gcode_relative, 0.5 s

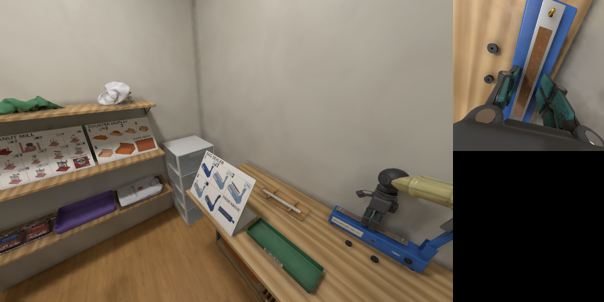R 878 -283 100, 0 0 -100, 95 -32 0, 43. Camera 131 44 688, 78 45 -43, 50 -87 0

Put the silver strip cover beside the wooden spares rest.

G91 G1 X0.0 Y0.8 Z-5.6 A0.0 B0.0 C0.0 S23.7
